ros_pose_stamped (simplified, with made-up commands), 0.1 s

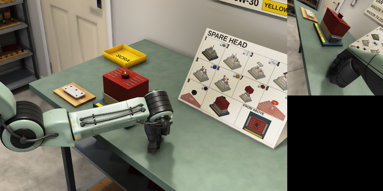R 677 -78 22, 0 0 -100, 69 73 0, 27, tips 19 33 148, 30 78 149, 8 80 150, -14 52 67. Base. Camera 111 -810 785, 49 69 -53, 81 -58 0
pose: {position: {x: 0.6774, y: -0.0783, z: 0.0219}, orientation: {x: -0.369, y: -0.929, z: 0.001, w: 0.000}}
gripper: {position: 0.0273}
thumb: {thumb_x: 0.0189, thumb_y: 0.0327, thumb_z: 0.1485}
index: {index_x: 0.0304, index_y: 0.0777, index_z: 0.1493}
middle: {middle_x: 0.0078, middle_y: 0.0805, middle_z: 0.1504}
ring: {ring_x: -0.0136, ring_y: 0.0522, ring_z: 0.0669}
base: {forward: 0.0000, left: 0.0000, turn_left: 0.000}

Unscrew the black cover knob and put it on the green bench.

pose: {position: {x: 0.6775, y: -0.0784, z: 0.0218}, orientation: {x: -0.369, y: -0.929, z: 0.001, w: -0.001}}
gripper: {position: 0.0282}
thumb: {thumb_x: 0.0190, thumb_y: 0.0325, thumb_z: 0.1484}
index: {index_x: 0.0304, index_y: 0.0786, index_z: 0.1493}
middle: {middle_x: 0.0078, middle_y: 0.0813, middle_z: 0.1502}
ring: {ring_x: -0.0136, ring_y: 0.0523, ring_z: 0.0669}
